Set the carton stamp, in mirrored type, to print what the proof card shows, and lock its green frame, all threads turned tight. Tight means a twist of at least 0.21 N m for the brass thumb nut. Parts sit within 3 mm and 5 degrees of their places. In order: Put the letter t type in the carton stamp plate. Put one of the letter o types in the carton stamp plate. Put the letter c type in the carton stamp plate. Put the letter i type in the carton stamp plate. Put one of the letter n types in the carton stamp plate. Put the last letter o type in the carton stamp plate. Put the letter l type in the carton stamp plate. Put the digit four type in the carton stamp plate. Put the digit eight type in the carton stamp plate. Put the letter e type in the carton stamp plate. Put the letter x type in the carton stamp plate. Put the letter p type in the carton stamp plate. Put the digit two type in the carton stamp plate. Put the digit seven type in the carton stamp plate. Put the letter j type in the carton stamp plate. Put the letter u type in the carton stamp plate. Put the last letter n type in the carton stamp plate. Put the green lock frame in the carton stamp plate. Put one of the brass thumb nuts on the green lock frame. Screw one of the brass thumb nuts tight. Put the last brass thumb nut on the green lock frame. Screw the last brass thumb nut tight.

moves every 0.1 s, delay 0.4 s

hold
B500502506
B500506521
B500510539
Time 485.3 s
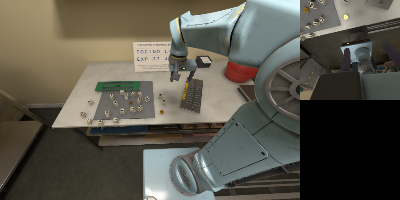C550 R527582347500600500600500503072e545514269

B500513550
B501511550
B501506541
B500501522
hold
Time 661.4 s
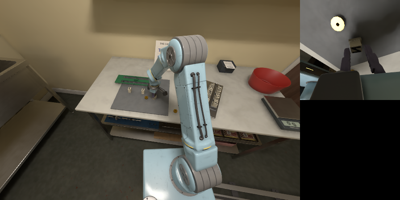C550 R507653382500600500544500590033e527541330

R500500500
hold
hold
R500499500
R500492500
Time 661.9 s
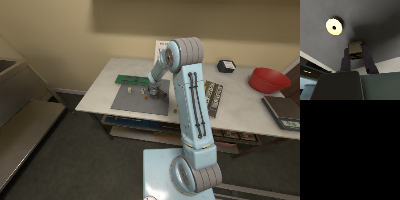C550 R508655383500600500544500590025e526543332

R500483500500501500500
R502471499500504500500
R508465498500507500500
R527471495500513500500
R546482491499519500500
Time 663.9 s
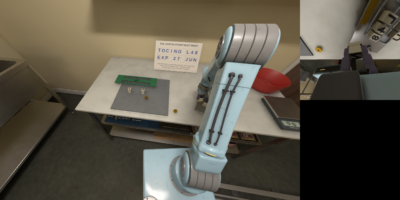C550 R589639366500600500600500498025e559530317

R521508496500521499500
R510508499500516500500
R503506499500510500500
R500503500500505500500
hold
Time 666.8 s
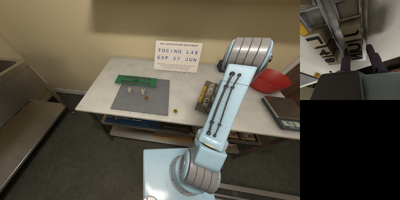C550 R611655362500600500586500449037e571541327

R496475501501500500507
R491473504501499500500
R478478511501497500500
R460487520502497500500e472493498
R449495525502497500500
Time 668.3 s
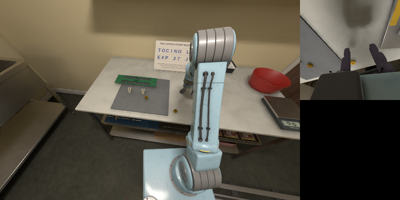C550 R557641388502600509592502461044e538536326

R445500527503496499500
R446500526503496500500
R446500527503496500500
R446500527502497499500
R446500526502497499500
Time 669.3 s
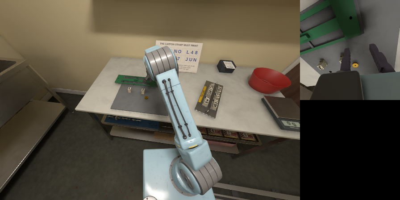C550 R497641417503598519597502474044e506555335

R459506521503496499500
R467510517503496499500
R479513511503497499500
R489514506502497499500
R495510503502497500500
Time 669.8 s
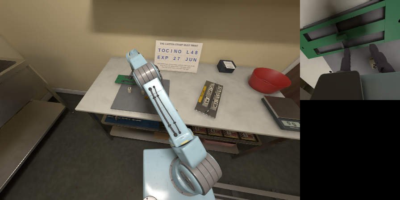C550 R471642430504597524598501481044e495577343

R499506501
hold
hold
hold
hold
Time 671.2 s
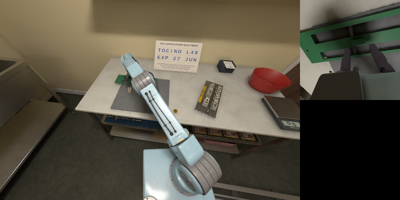C550 R464649435504596527599500486044e493588346

R503504501500500500460
R501502501500500500460
hold
R500501500
hold
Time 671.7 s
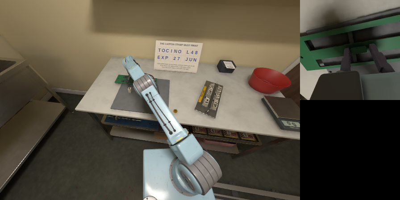C550 R465655437504596527599500487036e494592348

R500499500
R500493500
R500483500
R504471499500498500500
R509465497500495500500
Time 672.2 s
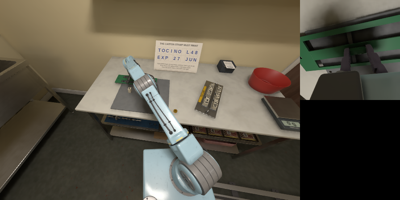C550 R466655437504596527599500487035e494592348

R520473493499494499500
R530486489499493499500
R536492487499493500500e514459487
R544494484499492500500
R553498482499491499500
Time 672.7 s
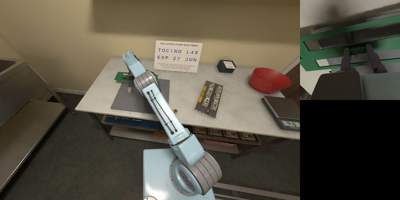C550 R469643436502596527600500492035e497580346

R557499480499490499500
R557499480498489499500
R557499480498489500500
R559499480499490500500
R557498480500490500500
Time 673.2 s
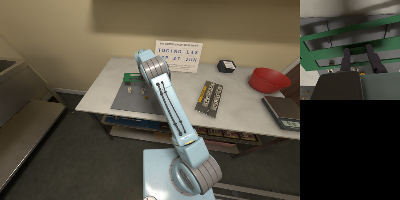C550 R493640427499597526600499508035e511558340

R557499481499489500500
R558499481499489500500
R557499481500490500500
R557499480500490500500
R557500480499490500500
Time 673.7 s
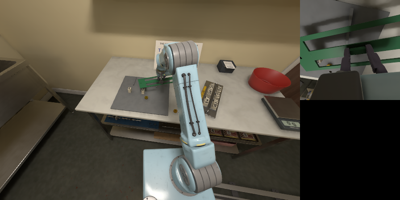C550 R525640416493597523596500529035e534545336

R557499481500489500500
R558499480500489500500
R558499480500490500500
R558500481500490500500
R558500481501489501500e536502488
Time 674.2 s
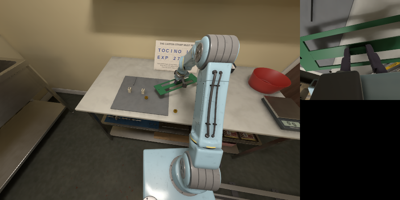C550 R559640404488597520587500550035e558540330

R557499481501489501500e535504487
R557499480501490500500e536506487
R558500480501490500500e536508487
R549501483501490501500
R540503486501490501500
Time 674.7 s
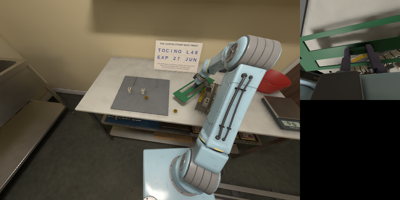C550 R588640395483597518576501566035e579541323

R531506489501489500500
R521508493501489500500
R511507497501492500500
R504505499501495501500
R500503499
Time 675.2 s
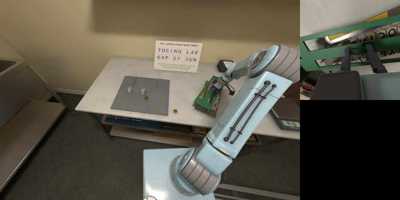C550 R615641385479597516561500579035e595546318

hold
hold
hold
hold
hold
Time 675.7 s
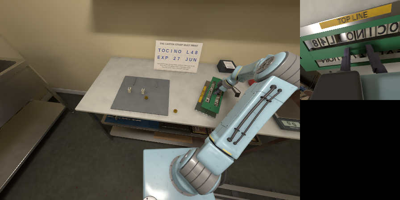C550 R619644384476596514551500586035e599549317

hold
R499503501500498500500
R499507501
R500509501500499500500
R500509500
R500509500
R500509500
R501506500
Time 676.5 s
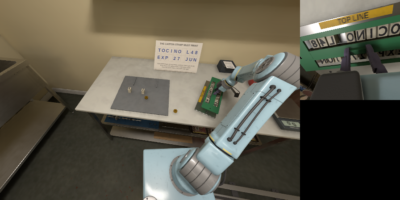C550 R619647384476596514550500587035e600550319

R500502500
hold
R500500500
hold
hold
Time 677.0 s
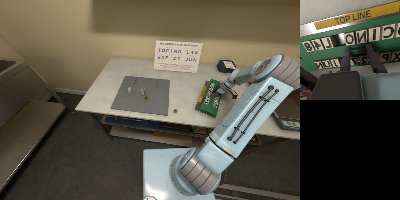C550 R619650384476596513550500587035e601552320

R500504499
R500507499
R501507500
R500504500500499499500
R500502500
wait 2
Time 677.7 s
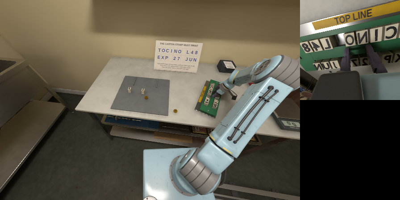C550 R619653384476596514550500587035e602553320

R501501500501499500512
hold
hold
hold
R499499499
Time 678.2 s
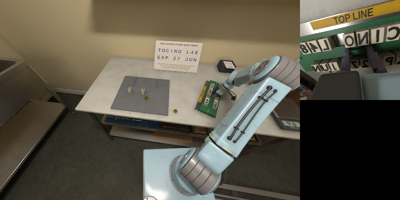C550 R619653384476596513550501587036e602553321

R498498497
R498492497
R499483498
R497476499500499499488
R491473500500498499500
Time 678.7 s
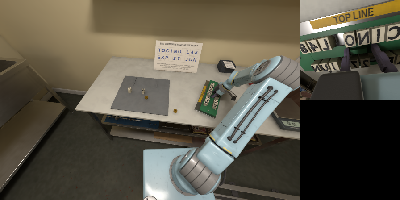C550 R618653383476596513549500587048e602553320

R475478500500495498500
R455487500500492497500
R442495500500491496500
R438499499500491496500
R437500499500491496500
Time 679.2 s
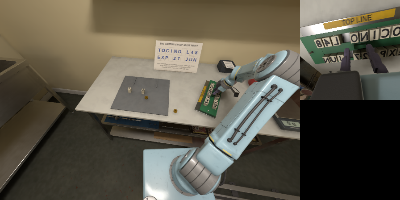C550 R613641383477597513546499589036e595545316

R439500500500491496500
R439500500500491496500
R438500499500491497500
R439500499500491497500
R439500499500491496500
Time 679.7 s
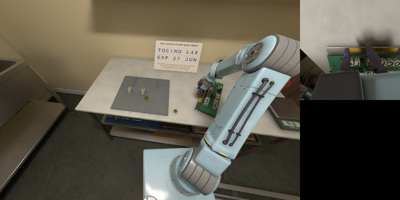C550 R580640383483598510529496595036e578536317

R438500499499491496500
R437500499499490497500
R438500500499490497500e463501507
R439500499499491497500e462502507
R439501499499491497500
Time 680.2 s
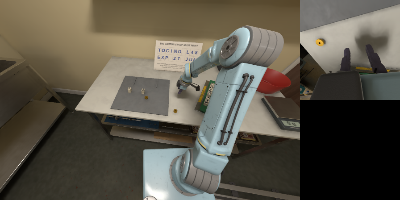C550 R546640382489599507512495599036e559533321

R439501499499491497500
R444503499499491497500
R454506499499491497500
R467510500499491497500
R478514500499490497500
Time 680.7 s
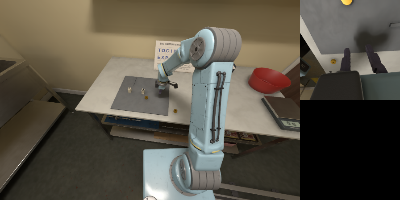C550 R511641382494600503493496600036e539535325

R489514500499492498500
R497510500499494499500
R500505499
R500502500500499499500
hold
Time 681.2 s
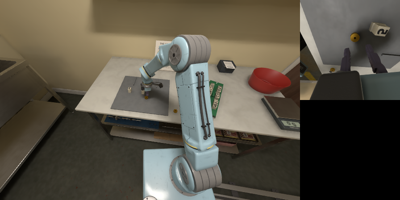C550 R495646381499600500477499597036e528541330

R500500500
hold
hold
hold
hold
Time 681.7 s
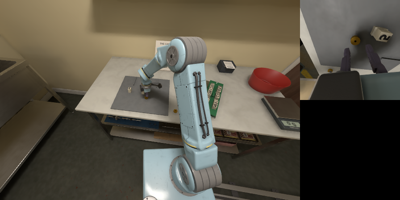C550 R495648381501600500474500596036e527542331

R500502500500493500500
R501504500500487500500
R502506501500485500500
R502506501500485500500
R501510500500491500500
R500515500
R500518500
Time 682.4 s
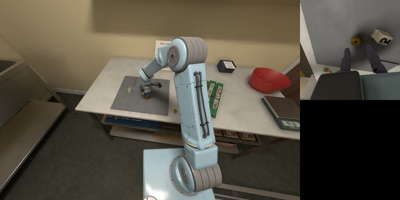C550 R495649381501600500459500591036e529543332

R500517500
R499513501
R498508503500500501465
R499504502
hold
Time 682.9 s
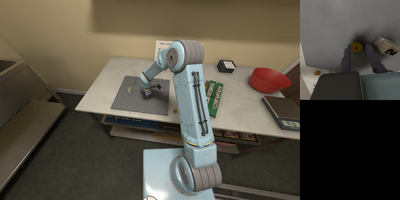C550 R495657381501600500452500587036e528547336

hold
hold
hold
R500498500
R500491500
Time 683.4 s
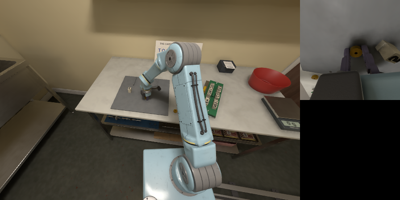C550 R495659382500600500452500587025e528548338

R500482500
R501472500
R505464499500499499500
R520464494500497500500
R538472488500496500500
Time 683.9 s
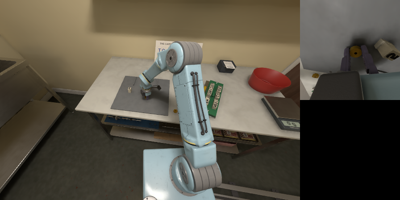C550 R495655382500600500452500587025e529546336

R550484486500496500500
R553493484500496500500
R554499484499496500500
R555500484499496500500
R556500484500496499500
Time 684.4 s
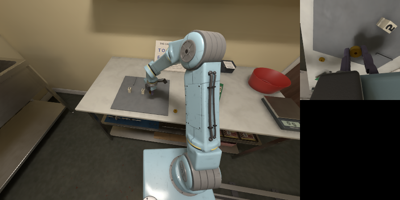C550 R512639377500600501446499584025e540535325

R556500484500496499500
R555500484500496500500
R555500483500496500500
R555500483500495500500
R555500484500495500500e520497484
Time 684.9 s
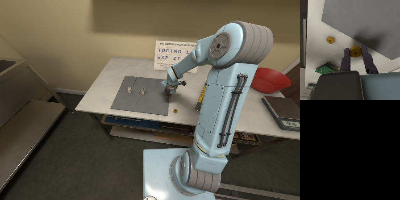C550 R540639369500600500440500580025e556529315

R555500484500496500500e520498485
R554499484500496499500
R556500484500496499500
R553501484500496500500
R549502485500496500500
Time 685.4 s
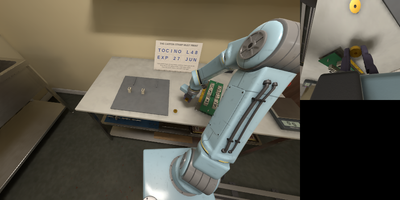C550 R570639360500600500434499575025e569526306

R540503488500496499500
R529506492500496499500
R520508494500496500500e520507496
R511508497500497500500e517507497
R504506499500498500500e510505499
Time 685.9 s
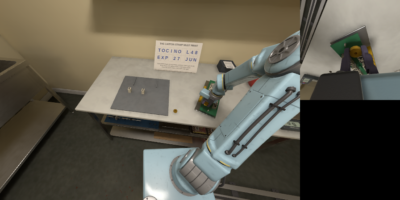C550 R598640351500600500428500569025e581528300

R499503501e504502500
hold
hold
hold
hold
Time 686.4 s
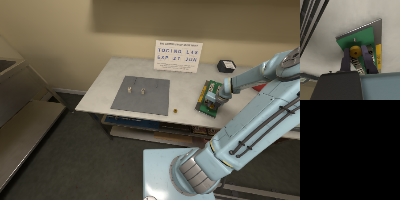C550 R603643350500600500425500566025e588531299

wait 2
R499504500
R498509500
R499514500
R500516500
R500514500
R500509500
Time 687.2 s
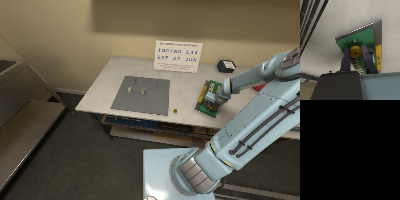C550 R603645350500600500425500566025e589531300

R500504499
hold
hold
hold
R500503500
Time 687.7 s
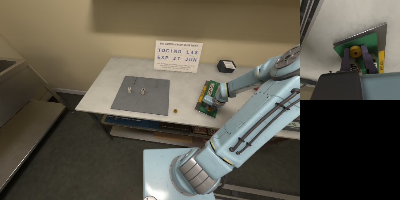C550 R602651350500600500425500566025e591534303

R500506500500504500500
R499505499500524500500
R497502497500545500500
R496502497500554500500
R495502497500556500500
R495502498500557500500
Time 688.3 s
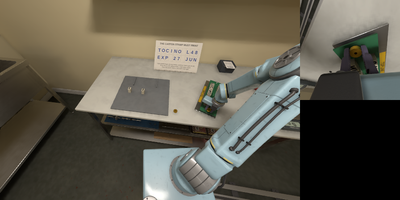C550 R602653350500600500430500571025e590535305

R495502499500557501500
R495502500500557501500
R495502500499557500500
R496502501499558500500
R497502502499557501500
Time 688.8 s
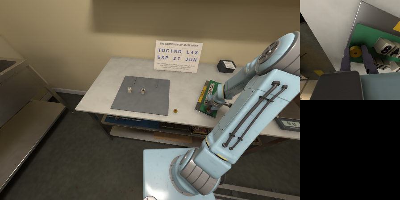C550 R599653349500600501534499594025e580532310

R498502502499557501500e480503516
R498502502499557501500
R499502502499557501500
R500502502500557501500
R501502502500558501500
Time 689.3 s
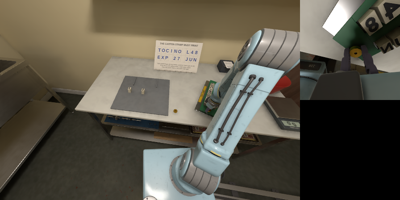C550 R597653351501600501597499526025e569533317

R502503501499557502500
R502503500500556502500
R503503500500557501500
R503503499500558501500
R503503498500557501500e481515518
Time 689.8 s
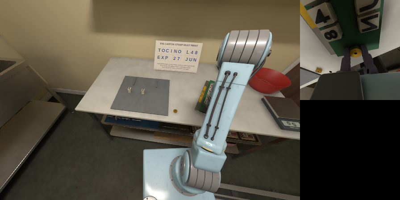C550 R598653354501600501568500427025e559536325

R503503497500557501500
R503503497500553501500
R501503498501533501500
R499503499501512501500
hold
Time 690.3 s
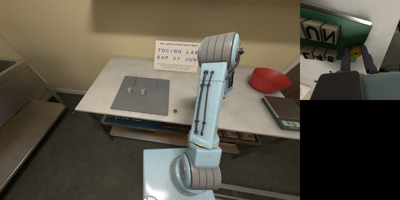C550 R601653355501600500469500405025e549543334

hold
R500502502500500501513
R501500504500496501500
R499500505500476500500
R495498503501454500500
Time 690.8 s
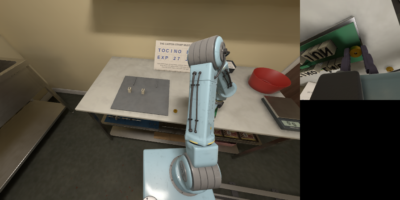C550 R602653354501600500434500425025e547545336

R491498502501444500500
R491499500500443500500
R491500499500443500500
R492500497500442500500
R492500495500442499500
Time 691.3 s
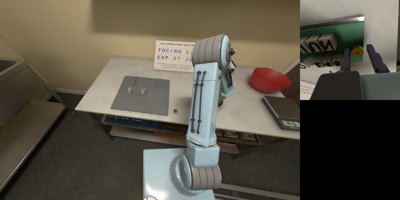C550 R601653356500600500476500403038e552540331

R493500493500443499500
R495500492500443500500
R498500492500444500500
R500500491500443500500
R501500491500443500500e516496487
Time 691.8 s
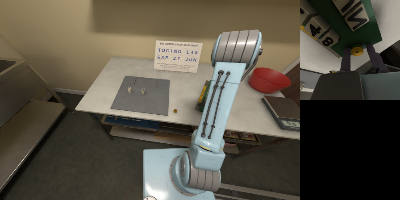C550 R596653354500600500583500444038e562535322

R503500492500443500500
R504500493500443500500
R507499494500444500500
R508500496500443500500
R508500498500444500500
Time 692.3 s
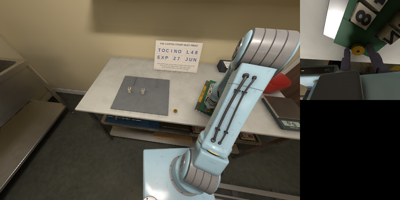C550 R596653350500600500592500538038e572532315

R509500499501443500500
R509500501501442500500
R508500502500447500500
R504501504500467500500
R499502505500490500486
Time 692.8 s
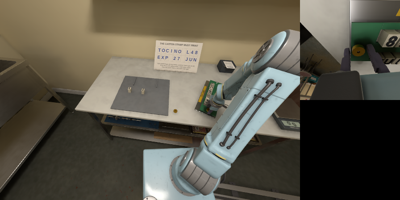C550 R600653347500600500508500600038e584532307

hold
hold
hold
R500500500500500500494
hold
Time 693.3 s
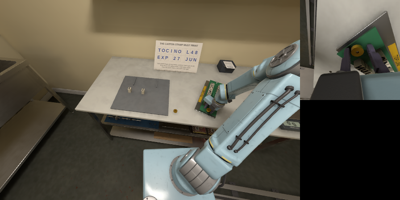C550 R602653349500600500448500586033e589534306

R500500500500504500500
R498500498500525500500
R495501498500546500500
R494501498500555500500
R494501499500558500500e477497513
